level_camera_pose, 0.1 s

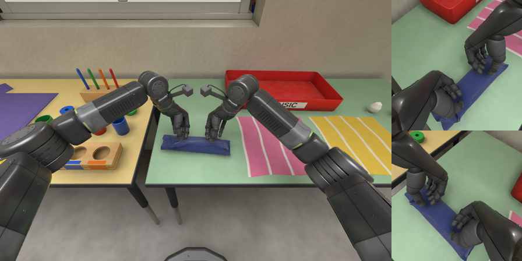R 54 461 383, -22 84 -49, -22 45 87, 11, tips 15 33 125, 21 60 125, 4 60 125, -13 61 121, -28 62 109. L -48 461 392, 11 85 -52, -39 -44 -81, 10, tips 15 -34 124, 21 -59 126, 4 -59 125, -12 -60 122, -28 -62 110. Base. Head 0 40. Camera 511, 0 74 68, 100 0 0
R514615346478584451478545587011t500500500i500500500m500500500r500500500l500500500 L488615348511585448461456419010t500500500i500500500m500500500r500500500l500500500 B500500500 E500500

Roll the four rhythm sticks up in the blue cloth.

R513615345478584451478545587011l500501500 L488616348i501499500m500501500r500501500
